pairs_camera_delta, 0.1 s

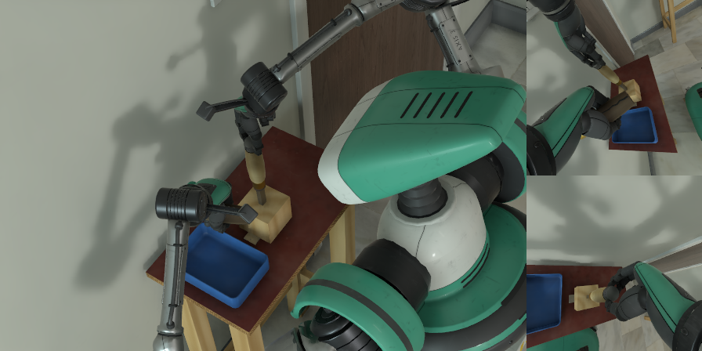R -16 -60 1642, 15 74 66, -31 -60 74, 19, tips 15 29 124, 24 66 126, 5 61 124, -10 42 56, -22 42 51. L -73 88 1568, 8 62 78, -23 77 -59, 0, tips 15 -41 123, 20 -52 124, 5 -47 123, -13 -47 122, -28 -50 109. Base. Camera 1493, -9 -62 -78

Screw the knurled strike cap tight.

R: position x=-1 y=-1 z=-2 rotation rx=+3.0 ry=+18.2 rz=+22.4 grip=-15 thumb thumb_x=+4 thumb_y=+23 thumb_z=-8 index index_x=-2 index_y=-13 index_z=-4 middle middle_x=+1 middle_y=-9 middle_z=-4 ring ring_x=+0 ring_y=+0 ring_z=+0 little little_x=+1 little_y=-1 little_z=+1 | L: position x=+0 y=+0 z=+0 rotation rx=+0.1 ry=+0.0 rz=+0.0 thumb thumb_x=-1 thumb_y=-10 thumb_z=-4 index index_x=+0 index_y=+7 index_z=-2 middle middle_x=+0 middle_y=+1 middle_z=-1 little little_x=+1 little_y=+1 little_z=+0 | base forward=+0 left=+0 turn_left=+0.0
